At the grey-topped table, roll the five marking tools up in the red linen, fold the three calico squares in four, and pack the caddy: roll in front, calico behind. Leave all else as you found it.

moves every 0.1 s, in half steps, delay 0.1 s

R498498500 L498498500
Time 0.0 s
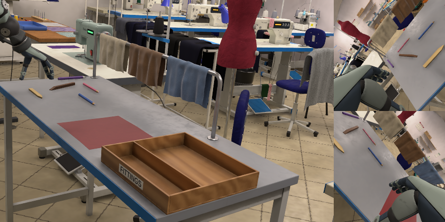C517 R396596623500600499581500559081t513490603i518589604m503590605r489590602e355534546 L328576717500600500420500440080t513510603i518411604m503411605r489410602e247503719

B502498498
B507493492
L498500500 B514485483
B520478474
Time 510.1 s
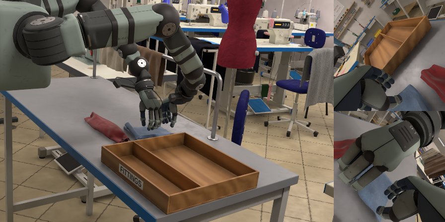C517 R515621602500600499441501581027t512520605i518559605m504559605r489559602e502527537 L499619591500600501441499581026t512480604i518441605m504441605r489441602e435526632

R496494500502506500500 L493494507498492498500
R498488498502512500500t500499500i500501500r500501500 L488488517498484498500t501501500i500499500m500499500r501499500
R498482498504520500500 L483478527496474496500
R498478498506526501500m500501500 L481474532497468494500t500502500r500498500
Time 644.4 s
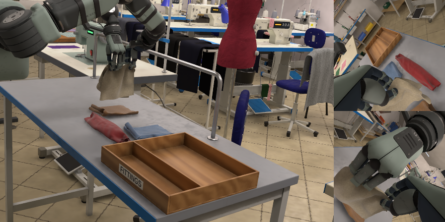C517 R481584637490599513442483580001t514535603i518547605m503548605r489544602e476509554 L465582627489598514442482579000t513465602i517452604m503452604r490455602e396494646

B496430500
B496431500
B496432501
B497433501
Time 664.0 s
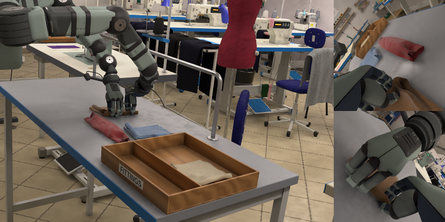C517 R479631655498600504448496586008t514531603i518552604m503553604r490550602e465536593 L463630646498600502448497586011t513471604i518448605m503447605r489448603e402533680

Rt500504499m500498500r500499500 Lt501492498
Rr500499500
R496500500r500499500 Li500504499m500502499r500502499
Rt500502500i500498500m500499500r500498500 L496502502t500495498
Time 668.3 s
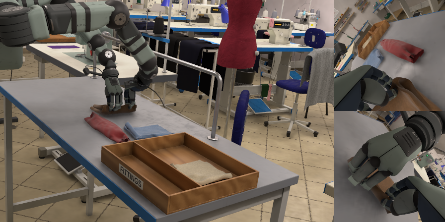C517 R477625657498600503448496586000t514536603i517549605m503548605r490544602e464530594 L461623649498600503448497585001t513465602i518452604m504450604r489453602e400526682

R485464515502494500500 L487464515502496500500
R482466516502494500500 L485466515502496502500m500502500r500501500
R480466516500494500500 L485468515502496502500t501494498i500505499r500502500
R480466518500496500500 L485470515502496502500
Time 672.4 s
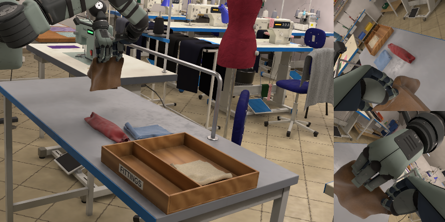C517 R461584677491599513442484580000t513536603i517549605m503547605r490544602e457510593 L446582667490598514442483580000t513466604i518453605m503454604r489457603e378493681

B497471500
B497464500
B497458500
B496453500
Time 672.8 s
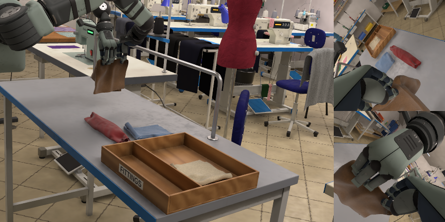C517 R468584665491599513442484580000t513536603i517549605m503547605r490544602e464510580 L453582655490598514442482580000t513466604i518453605m503454604r489457603e386493668

B495448500
B494442500
B494438500
B494435500
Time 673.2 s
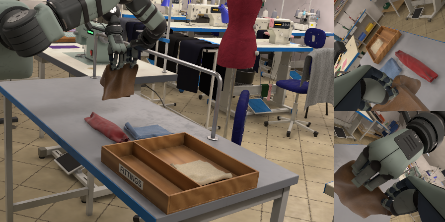C517 R480584645491599513442484580000t513536603i517549605m503547605r490544602e477510559 L465582635490598514442483580000t513466604i518453605m503454604r489457603e398493647

B494433501
B494433501
B494432500
B494432500
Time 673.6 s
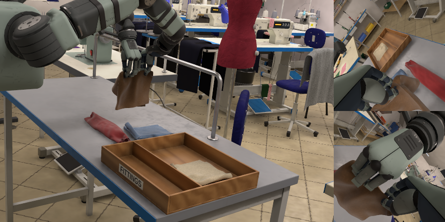C517 R495584619490599513442484580000t513536603i517549605m503547605r490544602e492510534 L480582610490598514442482580000t513466604i518453605m503454604r489457603e413493622

B494432500
B494435500
B494439500
B495442500
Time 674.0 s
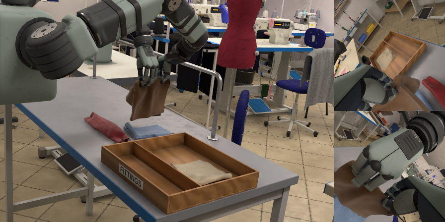C517 R510584594490599513442483580000t513536603i517549605m503547605r490544602e506510509 L495582584490598515442482580000t513466604i518453605m503454604r489457603e428493597

B495446500
B496451500
B496457500
B497463500
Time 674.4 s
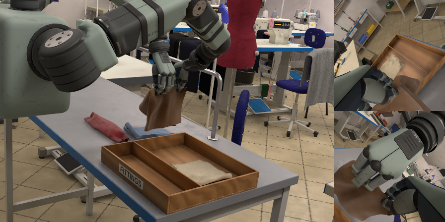C517 R522584574490599513442483580000t513536603i517549605m503547605r490544602e518510491 L507582565490598515442482580000t513466604i518453605m503454604r489457603e439493578

B497470500
B498477500
B498484500
B499491500
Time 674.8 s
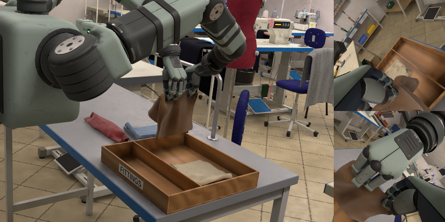C517 R528584564490599514442483580000t513536603i517549605m503547605r490544602e523510482 L513582554490598515442482580000t513466604i518453605m503454604r489457603e444493569

hold
hold
hold
hold
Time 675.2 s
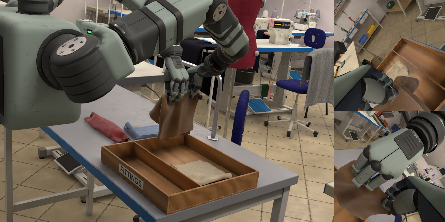C517 R529584563491599513442484580000t513536603i517549605m503547605r490544602e523510481 L514582554490598514442482580000t513466604i518453605m503454604r489457603e445493568

hold
hold
hold
hold
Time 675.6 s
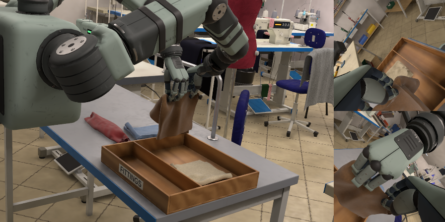C517 R529584563491599513442484580000t513536603i517549605m503547605r490544602e523510481 L514582553490598514442482580000t513466604i518453605m503454604r489457603e445493568

hold
hold
hold
hold
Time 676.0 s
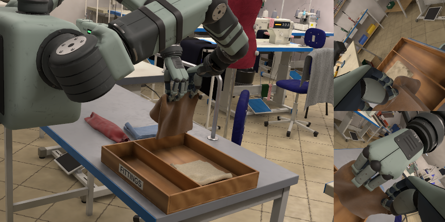C517 R529584563491599513442484580000t513536603i517549605m503547605r490544602e523510481 L514582554490598514442482580000t513466604i518453605m503454604r489457603e445493568

hold
hold
hold
hold
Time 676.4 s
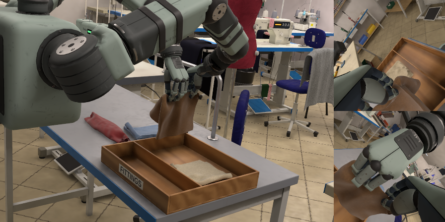C517 R529584563491599513442484580000t513536603i517549605m503547605r490544602e523510481 L514582554490598514442482580000t513466604i518453605m503454604r489457603e445493568

hold
hold
R498502498 L498504498
R498508498502500500500 L498508498502500500500
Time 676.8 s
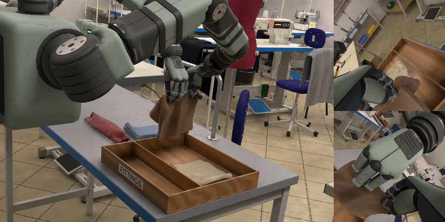C517 R529584563491599513442484580000t513536603i517549605m503547605r490544602e523510481 L514582554490598514442482580000t513466604i518453605m503454604r489457603e445493569

R496514498504500502500 L496514498502500502500
R496518496 L496518498504500502500
R498524496504500502500 L496522496504500502500
R498528498504500504500 L496526496504500502500
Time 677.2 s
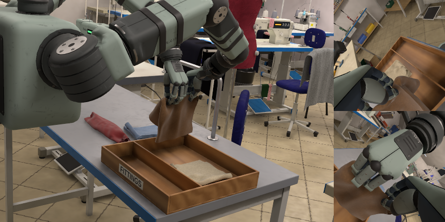C517 R528588563489598515442481579000t513536603i517549605m503547605r490544602e525513481 L513586553488598516442480579000t513466604i518453605m503454604r489457603e447495568

R498530498506500505500 L498530498506500505500
R496530498506500505500 L498530498506500505500
R498530496506500505500 L498530496506500505500
R498530496508500503500 L499530494508500505500
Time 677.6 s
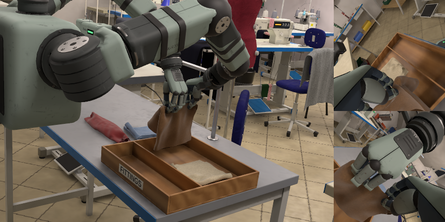C517 R528594563486597519443476579000t513536603i517549605m503547605r490544602e527518481 L513592553485597520443475578000t513466604i518453605m503454604r489457603e451497566

R501530494508500505500 L499530494508500505500
R503528492508500505500 L501528492508500505500
R507526489508500505500 L505526488508500505500
R508522483508500505500 L510522483506500505500
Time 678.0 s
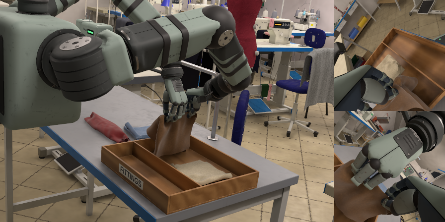C517 R529601562483595524444470577000t514536603i517549605m503547605r490544602e530525480 L514599552481595525444469577000t513466604i518453605m503454604r489457603e457500562

R512518479506500505500 L512516479506500503500
R512514477504500502500 L512514477
R514512475 L512512477504500502500
R514508475502500502500 L512510477
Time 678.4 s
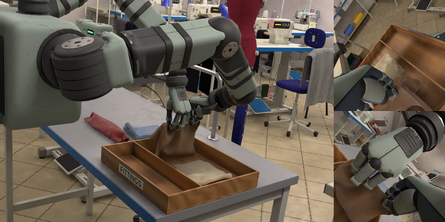C517 R532605558480594528445466576000t514536603i517549605m503547605r490544602e533528477 L517603548479594528445465576000t513466604i518453605m503454604r489457603e461503558

R514508475502500502500 L514508475
R516510475502500500500 L514510475502500500500
R514510477502500500500 L514510475
R514510477 L514512477502500500500
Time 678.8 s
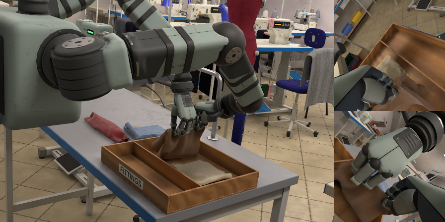C517 R536607552479593529445464575000t514536603i517549605m503547605r490544602e535531473 L520605543478593530445463575000t513466604i518453605m503454604r489457603e465506554

R512512479 L512514479
R512516479 L512514479
R512518479 L512516479
R512518481 L510518481498500500500
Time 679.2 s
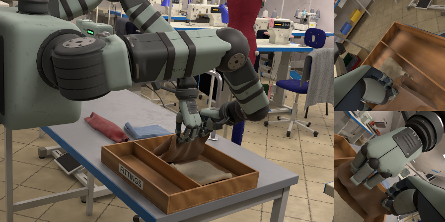C517 R539611548479593529445464575000t514536603i517549605m503547605r490544602e537534471 L524608538478593531446462575000t513466604i518453605m503454604r489457603e468510551

R510518481498500498500 L510518481
R510518481 L510518481498500498500
R510518481 L510518481498500498500
R510518483498500500500 L510518483498500498500
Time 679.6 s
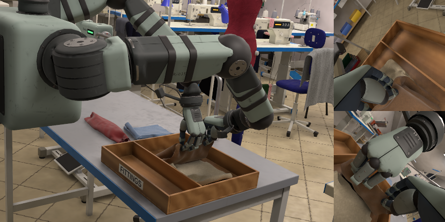C517 R542615544479594529445465576000t514536603i517549605m503547605r490544602e538537469 L527613534479593530445463575000t513466604i518453605m503454604r489457603e471514549

R510518483 L510518483498500498500
R510518483498500498500 L510520483
R510518481496500496500 L510520483496500498500
R510518483496500496500 L508518483494500495500
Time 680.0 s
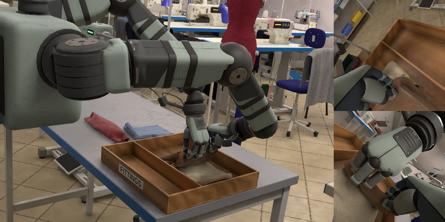C517 R545619540480594527444466576000t514536603i517549605m503547605r490544602e538540468 L530617530479594528445465576000t513466604i518453605m503454604r489457603e474519547

R508516485496500498500 L508516485494500495500
R505514486494500495500 L505514486496498496500
R505512488494500495500 L503512488496498496500
R503510492496500498500 L503510492496500498500
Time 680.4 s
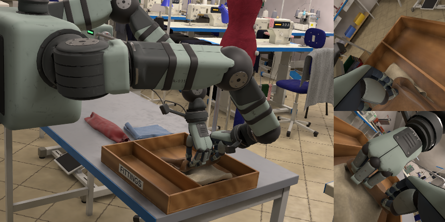C517 R547623536483596524444471577000t514536603i517549605m503547605r490544602e538541468 L532621527482595525444469577000t513466604i518453605m503454604r489457603e475522547

R503508494496500498500 L503506494496500498500
R500504496 L500504496496500498500
L498502498
hold
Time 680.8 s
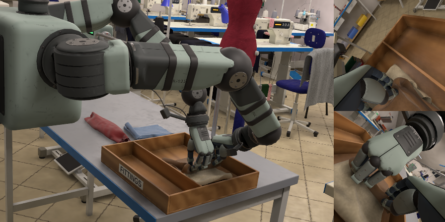C517 R548625535484596522443473578000t514536603i517549605m503547605r490544602e538542468 L533623526483596522443472577000t513466604i518453605m503454604r489457603e475524548

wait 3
L496498502
R496498502
L496498502
hold
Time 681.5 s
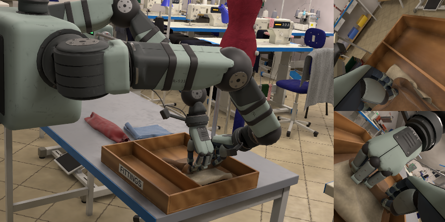C517 R548625535484596522443473578000t514536603i517549605m503547605r490544602e538542468 L533623526484596522443472577000t513466604i518453605m503454604r489457603e475524548

hold
R498496500498500498500
R498496498496500496500i500494498 L498496498496500498500t501494498i500505498m500501500r500499500
R498496498494500495500t500502499i500496499m501499500r500501500 L498494496494500495500t500501500i500500499m500498501r500495500
R498496498492500495500t499497501i500499500m500501500r500505500 L498496496493500493500t500504501i500498500r500494499
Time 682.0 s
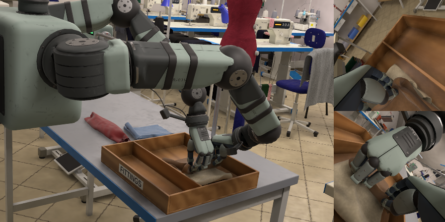C517 R548625535485597520443475578000t514536603i517549605m503547605r490544602e538540469 L533622525484597521443474578000t513466604i518453605m503453604r489456603e475524549

R498494496491500493500t499490501i500504500m500505500r500508500 L500494496491500493500t500509501i500494500m500494501r500492499
R498494496491500491500t499493501i500502500m500503500r500506500 L502494496491500493500t500506501i500497501m500498501r500496500
R499492494489500491500t499491501i500505500m500505500r500507500 L502492496489500491500t500506500i500496500m500496500r500495500
R499488494487500491500t500496501i500502501m500502501r500503500 L501488494487500491500t500501500i500499500m500499500r500499500
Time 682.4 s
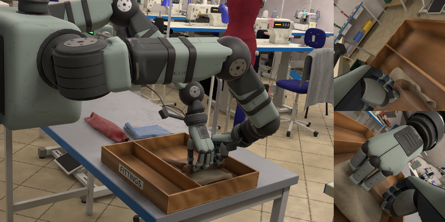C517 R549624534491599514442483580010t513529604i517551605m503551605r490550602e536534471 L534622524489598515442482580011t513473605i518449606m503449606r489449602e474524553

R498482496487500491500t500495500i500505500m500505500r500505500 L498482498487500491500t500503500i500496500m500496500r500496500
R496476500487500491500t500498500i500502500m500502500r500502500 L498478500487500491500t500501500i500499500m500499500r500499500
R496472502489500491500t500496500i500504500m500504500r500505500 L498474502489500491500t500504500i500496500m500496500r500496500
R494472503491500493500t500499500i500501500m500501500r500501500 L496472504493500493500t500501500i500499500m500499500r500499500
